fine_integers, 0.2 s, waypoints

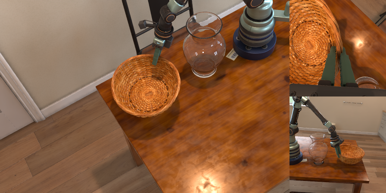R 248 -360 128, 17 -25 -95, -97 12 -21, 8. Camera 1135 -10 1306, -50 -25 -83, -25 96 -13
24835,-35981,12767,20047,-23268,4794,809

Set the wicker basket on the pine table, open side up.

25154,-35863,12826,20018,-23270,4843,0
